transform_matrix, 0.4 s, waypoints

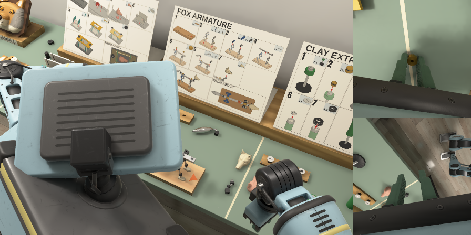R 422 -188 175, 0 0 -100, -100 -1 0, 27. L 348 423 16, 1 2 -100, 10 -99 -2, 19. Base. Camera 60 -355 991, 37 53 -76, 80 -60 -3
right matrix: 0.012 -1.000 0.003 0.422 -1.000 -0.012 0.001 -0.188 -0.001 -0.003 -1.000 0.175; gripper: 0.027
left matrix: 0.995 0.101 0.012 0.348 0.101 -0.995 0.023 0.423 0.014 -0.021 -1.000 0.016; gripper: 0.019
base: 0.000 0.000 0.000

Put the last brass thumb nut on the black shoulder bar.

right matrix: 0.065 -0.996 -0.061 0.424 -0.987 -0.074 0.144 -0.153 -0.148 0.051 -0.988 0.169; gripper: 0.064
left matrix: 0.989 0.148 0.011 0.351 0.148 -0.989 0.023 0.411 0.014 -0.021 -1.000 0.046; gripper: 0.000
